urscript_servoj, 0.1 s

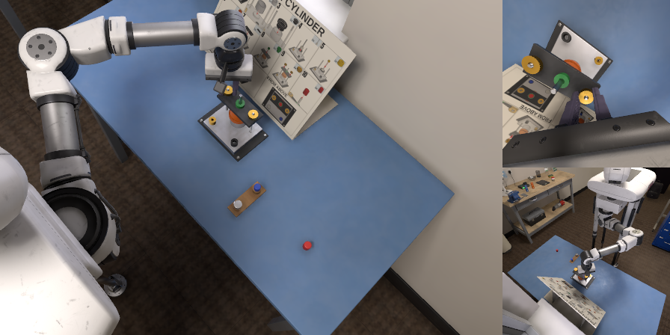R joints -67 104 89 102 76 88 -81, 725 132 124, 0 0 -100, -73 69 0, 24. Torso joints 631. Base. Camera 304 -289 1021, 32 23 -92, 72 -69 8
servoj([-1.1729, 1.8204, 1.5543, 1.7769, 1.3231, 1.5320, -1.4176])
rq_move(200)
set_torso([0.631])
set_base([0.000, 0.000, 0.0000])

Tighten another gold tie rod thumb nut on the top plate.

servoj([-1.1747, 1.7893, 1.5253, 1.7828, 1.3541, 1.5616, -0.9317])
rq_move(255)
set_base([0.000, 0.000, 0.0001])
